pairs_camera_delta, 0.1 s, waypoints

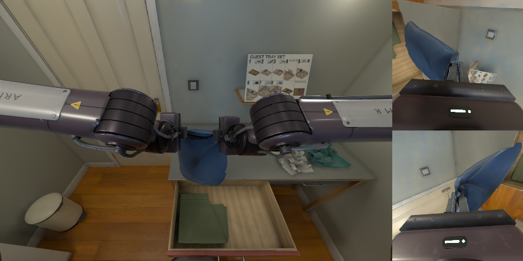R 80 9 485, -18 -6 98, 0 100 6, 6. L -57 0 475, 17 -6 98, 0 -100 -6, 4. Base. Head 0 43. Camera 1644, 0 -73 -68

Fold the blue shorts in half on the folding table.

R: position x=+1 y=-1 z=+0 rotation rx=+0.1 ry=+0.0 rz=+0.0 grip=+1 | L: position x=+0 y=+0 z=-1 rotation rx=-0.2 ry=-0.2 rz=+0.0 grip=+1 | base forward=+0 left=+1 turn_left=+0.0 | head pan=-0.6 tilt=+0.0
